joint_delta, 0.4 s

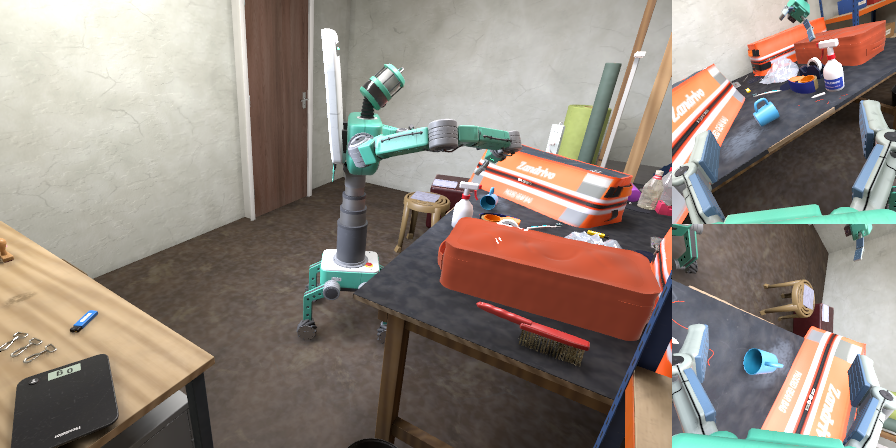R joints 118 39 56 77 -9 -71 32, 556 -177 253, -20 80 -56, 38 59 71, 116. L joints 125 99 45 139 -16 -18 88, 385 265 215, 50 -86 -7, -86 -50 -8, 116. Torso joints 222. Base. Camera -35 -1927 685, -2 91 -41, 100 4 4

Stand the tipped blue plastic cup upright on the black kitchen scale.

R490425507440429496391492
